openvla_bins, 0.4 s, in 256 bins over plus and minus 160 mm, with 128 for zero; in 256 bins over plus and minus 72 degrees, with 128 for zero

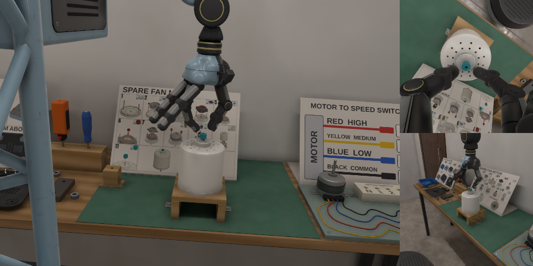R 10 -25 888, -7 95 31, -89 9 -45, 24, tips 0 -25 176, 30 125 157, 0 22 178, -30 125 157. Base. Camera 1285, 6 -95 -32

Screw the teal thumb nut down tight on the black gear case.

127 131 128 128 128 128 25 128 132 128 128 128 128 128 125 128 128 128 128 128 128 128
